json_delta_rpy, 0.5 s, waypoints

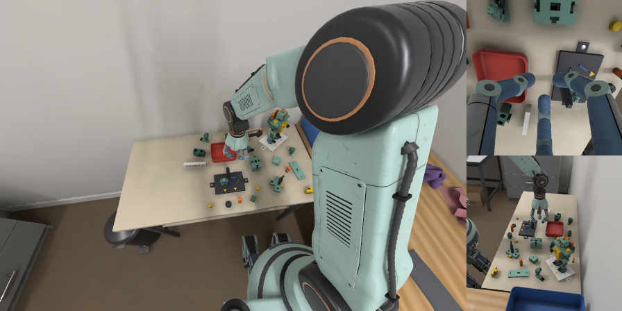R 410 167 122, 0 0 -100, -95 33 0, 27, tips 0 -22 147, 19 10 147, -19 11 147. Base. Camera 43 206 705, 53 -3 -85, -6 -100 0

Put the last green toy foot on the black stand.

{"arm": {"position": {"x": 96.5, "y": -73.6, "z": -54.0}, "rotation": {"roll": 0.5, "pitch": -0.3, "yaw": -27.1}, "thumb": {"thumb_x": 0.0, "thumb_y": -0.2, "thumb_z": 0.1}, "index": {"index_x": 0.1, "index_y": 0.1, "index_z": 0.0}, "middle": {"middle_x": -0.1, "middle_y": 0.0, "middle_z": 0.0}}, "base": {"forward": -0.1, "left": 0.0, "turn_left": 0.0}}
